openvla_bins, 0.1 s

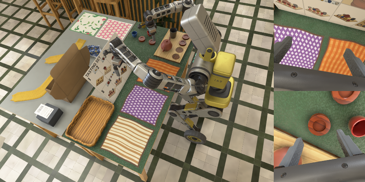R 126 -448 1566, 20 48 86, -33 -79 52, 71. L -94 -152 1239, 10 52 85, 40 -80 44, 110. Base. Camera 1186, -10 -52 -85

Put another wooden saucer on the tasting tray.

127 131 134 128 128 128 164 128 128 128 128 128 128 255 128 128 128
